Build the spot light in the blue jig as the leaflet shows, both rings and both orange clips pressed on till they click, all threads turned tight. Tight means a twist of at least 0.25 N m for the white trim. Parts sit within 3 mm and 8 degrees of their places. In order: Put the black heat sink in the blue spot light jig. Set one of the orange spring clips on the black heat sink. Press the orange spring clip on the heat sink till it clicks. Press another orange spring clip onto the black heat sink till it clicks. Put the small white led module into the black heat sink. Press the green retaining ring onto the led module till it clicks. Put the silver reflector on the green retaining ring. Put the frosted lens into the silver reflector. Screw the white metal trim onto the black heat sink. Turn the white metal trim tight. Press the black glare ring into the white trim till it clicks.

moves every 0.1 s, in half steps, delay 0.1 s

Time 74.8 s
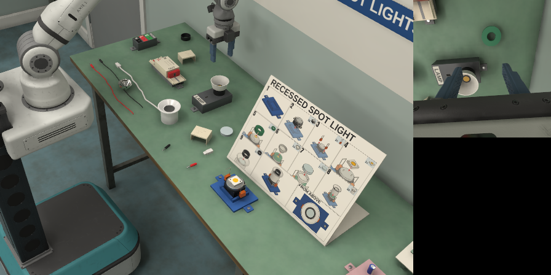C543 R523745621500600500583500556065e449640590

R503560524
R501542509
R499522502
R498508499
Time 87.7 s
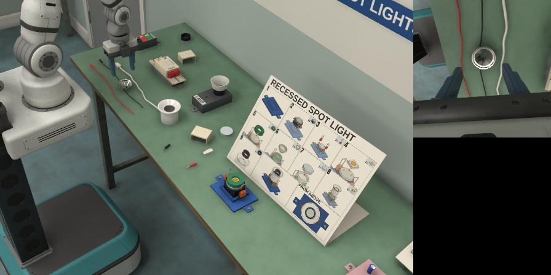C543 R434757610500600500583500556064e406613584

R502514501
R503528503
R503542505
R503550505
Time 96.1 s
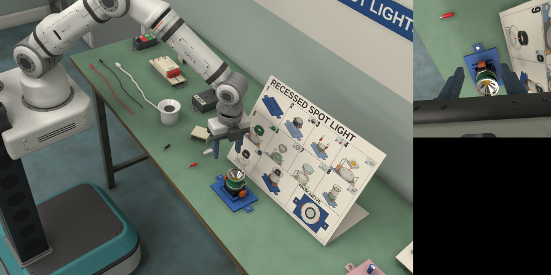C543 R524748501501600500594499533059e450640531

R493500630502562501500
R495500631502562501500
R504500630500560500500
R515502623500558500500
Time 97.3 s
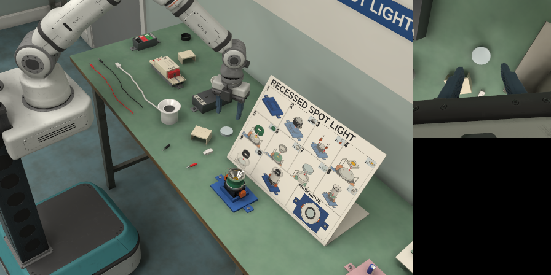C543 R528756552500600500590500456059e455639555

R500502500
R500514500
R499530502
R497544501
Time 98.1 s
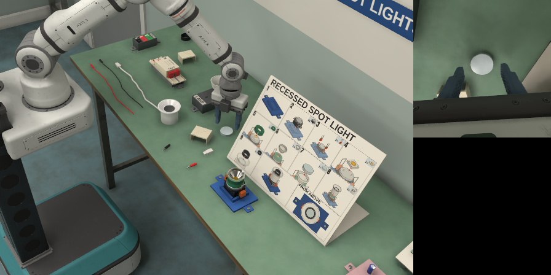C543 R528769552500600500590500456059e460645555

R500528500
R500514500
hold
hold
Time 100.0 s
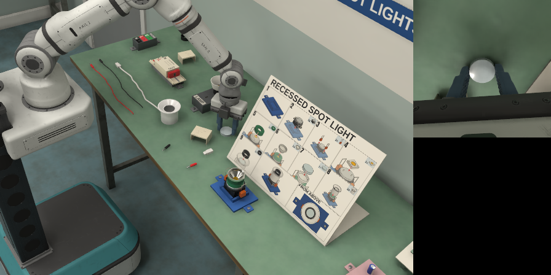C543 R528774552500600500590500456042e462648555

R499434497500494500500
R498414493500488500500
R494402473500474500500
R490402448500462500500
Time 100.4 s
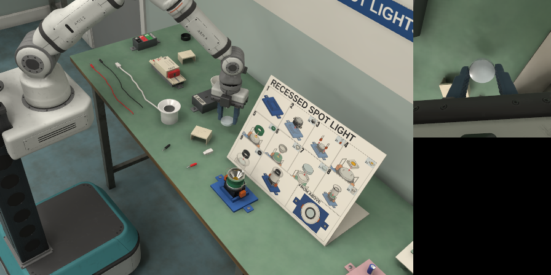C543 R527757550500600500594500465042e454639554

R486428415500454500500
R485460392499450502500
R487486380499448502500
R492496375500448500500
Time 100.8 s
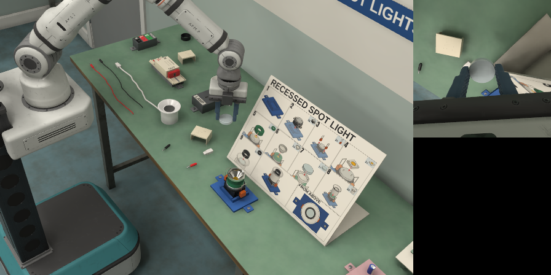C543 R524747529500600500600500500042e449634545

R501500376500448500500
R511500375500448500500
R523502377498448499500
R528502381498452499500
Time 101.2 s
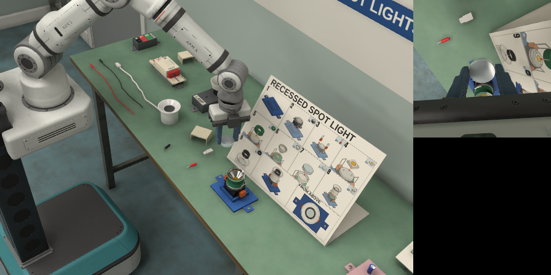C543 R525747506500600501595500533042e450638535

R527502397500462500500
R523506417500472500500
R516514446
R507522473498496499500
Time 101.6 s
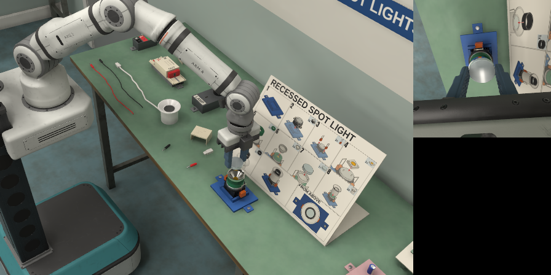C543 R531748486500600501583500556042e454648523

R502516492
hold
hold
R500500500
R500502500
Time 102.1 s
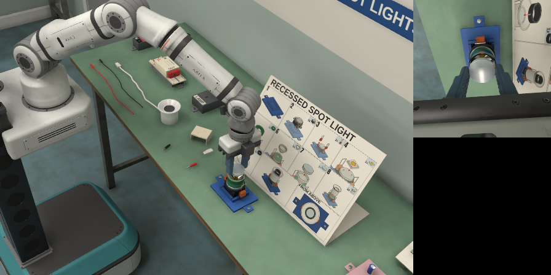C543 R531750484500600500583500556042e456651521

R499510502
R499518502
R499522502
R500518500
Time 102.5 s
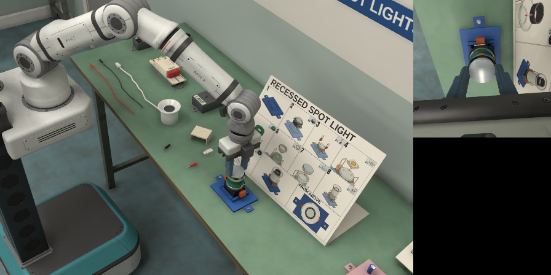C543 R531753484500600500583500556042e456652521

R500510500
hold
hold
hold
R500500500500500500511
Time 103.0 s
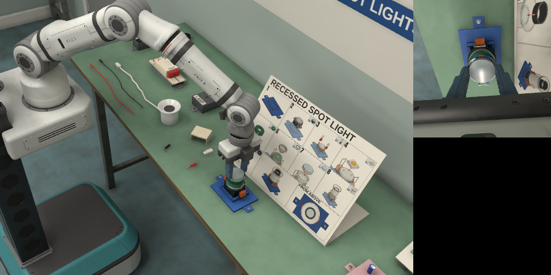C543 R531755484500600500583500556042e457653521

hold
hold
hold
hold
hold
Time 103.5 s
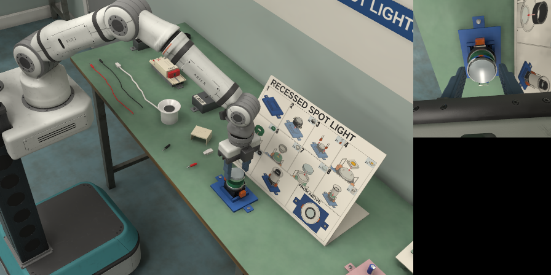C543 R531755484500600500583500556053e457653521

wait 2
R499480502500500500539
R496464507
R479460531
R459472560
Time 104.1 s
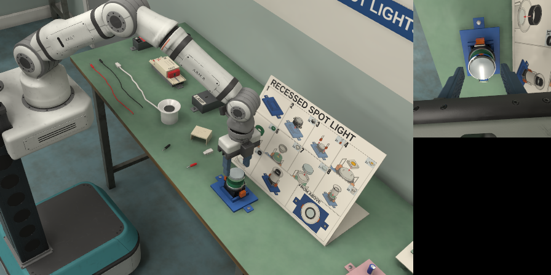C543 R530750487500600500583500556068e454648523

R445482585
R435492601
R432500606
R429500607
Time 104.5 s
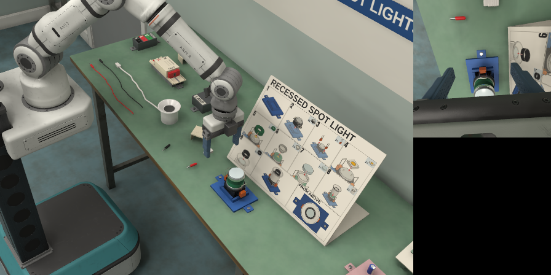C543 R519747504500600500583500556092e448637531

R429500607
R431500608
R431500608502498501500
R431500608
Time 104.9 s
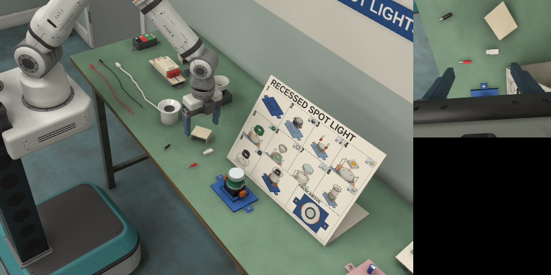C543 R502748529500600500583500556092e436624545

R429498607
R432500606
R432500606
R435502603
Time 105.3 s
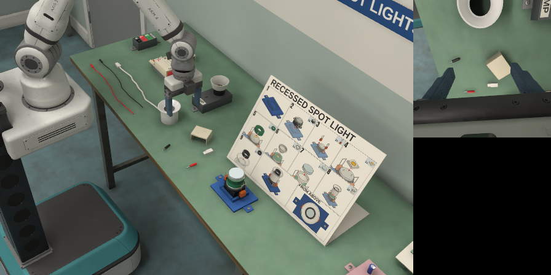C543 R488748552500600500583500556092e427617556

R444512589
R457524568
R474532540
R490530518
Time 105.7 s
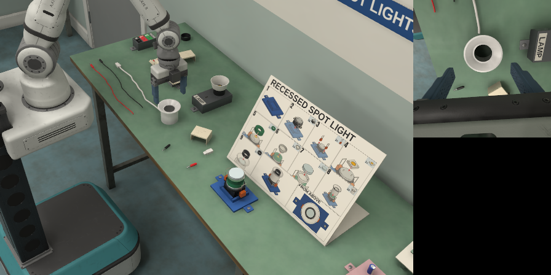C543 R478752567500600500583500556092e424616562

R498520506
hold
hold
hold
R503514499
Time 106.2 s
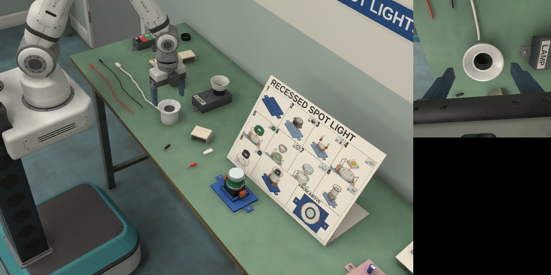C543 R478754567500600500583500556092e427617563

R504528499
R504538501
R502538501
R500532500
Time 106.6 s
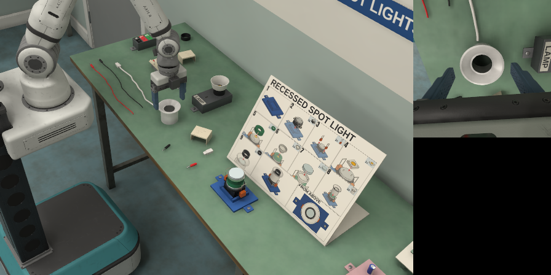C543 R479759567500600500583500556092e431620563

R500522500
R500510500
hold
hold
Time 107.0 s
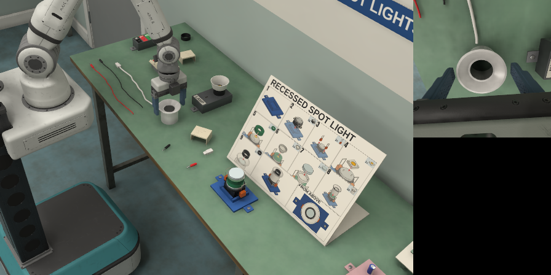C543 R479764568500600500583500556092e435622564

R500500500500500500495
hold
hold
R500500500500500500495
R500500500500500500495
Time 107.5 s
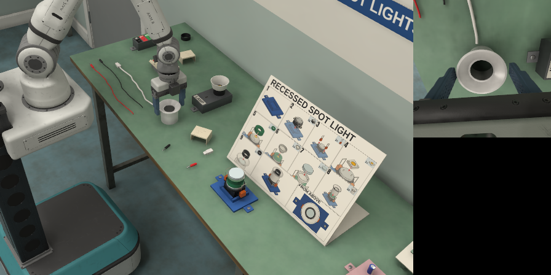C543 R479764568500600500583500556087e435623564

R500500500500500500495
R500500500500500500495
R500498500500500500495
R500498500500500500495
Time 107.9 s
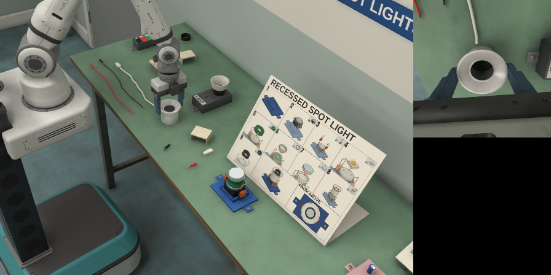C543 R479764568500600500583500556077e435623564

hold
R498500499500500500495
hold
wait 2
R500482500
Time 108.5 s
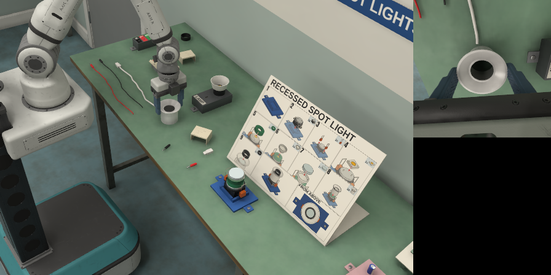C543 R478764567500600500583500556077e435623564

R500460500
R501432496
R506412489500498500500
R518402470500496500500
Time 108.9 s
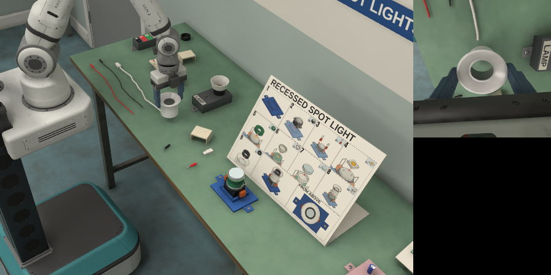C543 R479754567500600500583500556077e429619563

R531404449500492500500
R548426425500490500500
R560454406500490500500
R568480396497488501500
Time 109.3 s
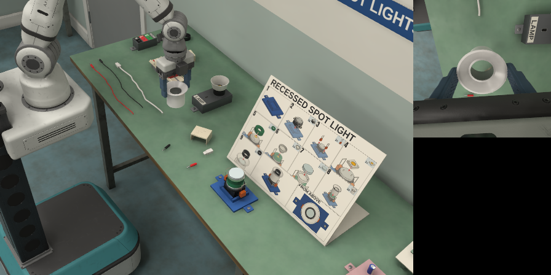C543 R488736552500600501579499562077e419614556

R569494392497488501500
R569500392498488499500
R569500392501488498500
R569500392500488500500
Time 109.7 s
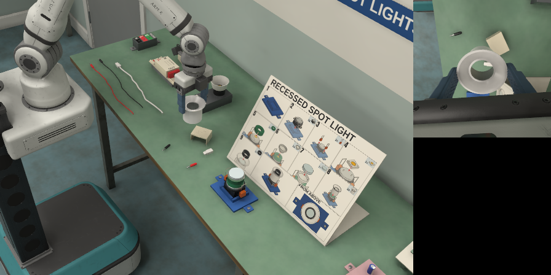C543 R501735532500600501573500568077e427618549

R569502392498488499500
R569502392498488499500
R569500392498488499500
R568500394498490499500
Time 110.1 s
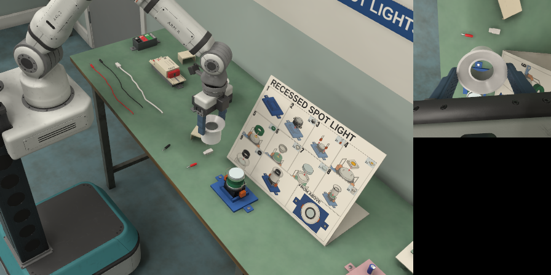C543 R517735506499600501566500575077e441630535

R568500396499490497500
R560502408
R548506423500496500500
R532516454
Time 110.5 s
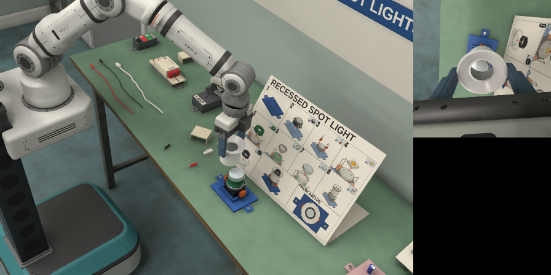C543 R529736487500600501562500578077e451643525

R516524476
R506516494
hold
hold
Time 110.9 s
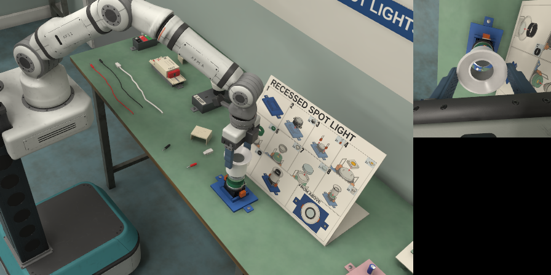C543 R531739484500600500562500578077e453647523

hold
hold
R499510502
R499520502
R502524501
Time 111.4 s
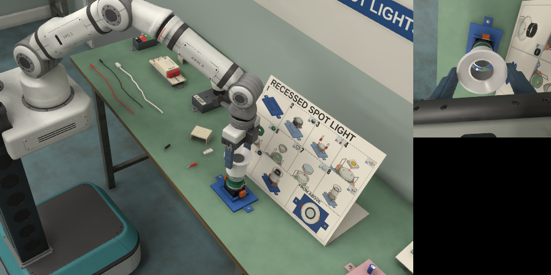C543 R531741484500600500562500578077e453648523

R502522501
R500526500
R497530501
R500532500
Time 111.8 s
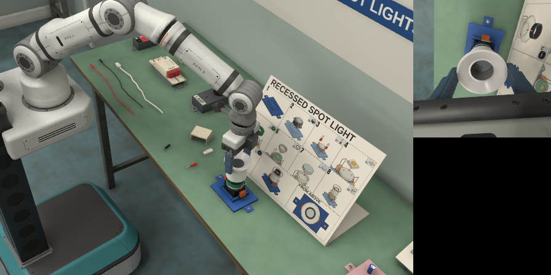C543 R531746484500600500562500578077e454649522

R500532500
R500528500
R500520500
R500508500
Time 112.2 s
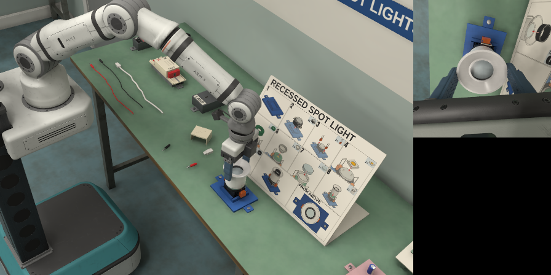C543 R531753484500600500562500578077e456652521

R500504500
hold
hold
R500504500500526500500
R500504500500558500500
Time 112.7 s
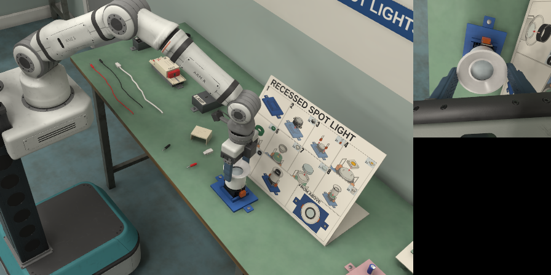C543 R531753484500600500563500577077e456652521

R500504500500586500500
R500504500500604500500
R500504500500612500500
R500504500500614500500
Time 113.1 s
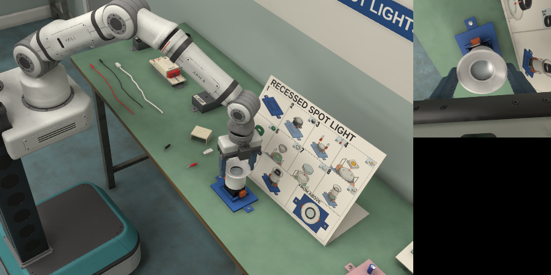C543 R531753484501600501597499524077e456652521

R501504503499616502500
R501504503499616502500
R500504500500614500500
R500504500500614500500
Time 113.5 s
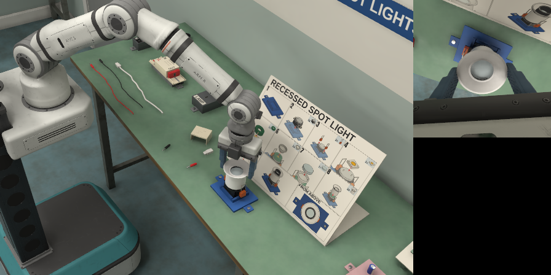C543 R531753484500600500584500445077e456652521

R500504500500616500500
R501504503500616500500
R502504501500616500500
R500504500500614500500
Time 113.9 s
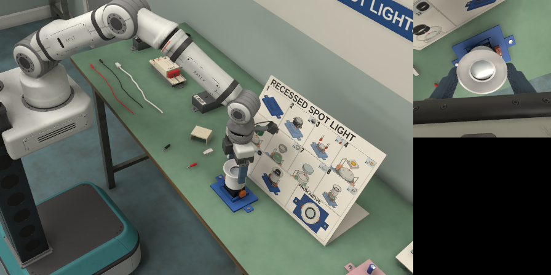C543 R531753484500600500516500401077e456652521

R500504500500614500500
R500504500500616500500
R502504501500616500500
R502504501501614498500
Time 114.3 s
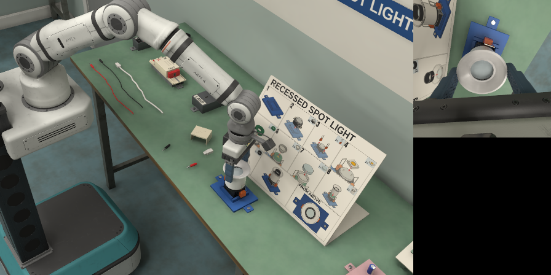C543 R531753484500600500438500421077e456652521

R502504501501614498500
R502504501501616498500
R502504501500616500500
R502504501501614498500
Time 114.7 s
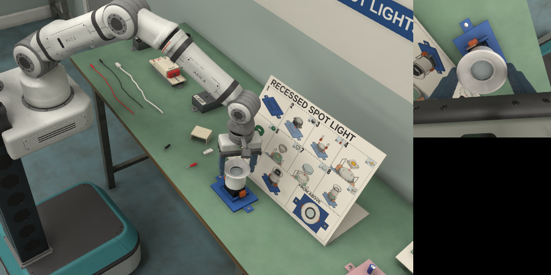C543 R531753484500600500400500502077e456652521

R502504501501614498500
R502504501501616498500
R502504501500616500500
R502504501500616500500
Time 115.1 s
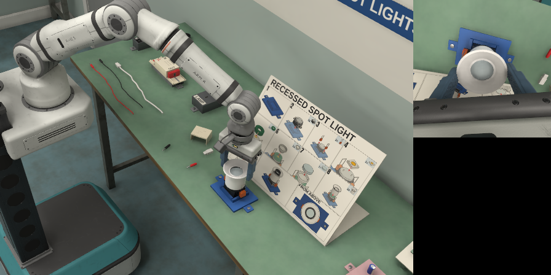C543 R531753484500600500427500568077e456652521

R500504500498614499500
R500504500498612499500
R502504501500598500500
R502504501500576500500
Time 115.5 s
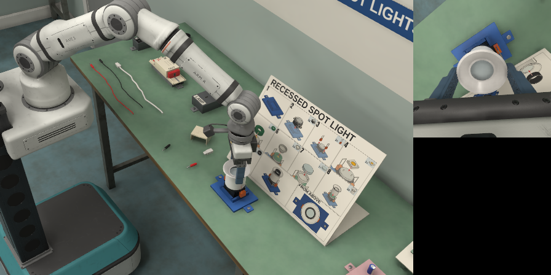C543 R531753484500600500505500600077e456653521

R500504500500544500500
hold
hold
hold
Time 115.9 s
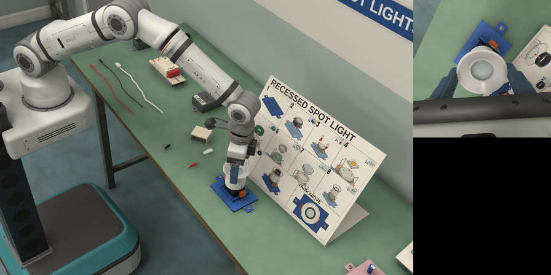C543 R531753484500600501524499597077e456653521

R501504503500500500510
R501504503500500500509
R500502500
hold
R500498500500486500500
